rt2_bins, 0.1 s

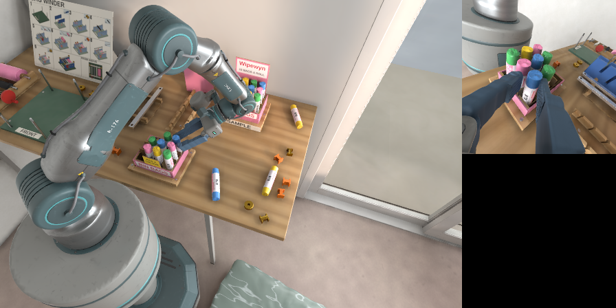R 388 -106 100, -53 71 -46, 79 61 3, 31. Base. Camera -125 -458 827, 57 18 -80, 33 -94 2

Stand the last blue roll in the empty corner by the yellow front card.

0 130 125 131 128 128 127 168 128 128 128
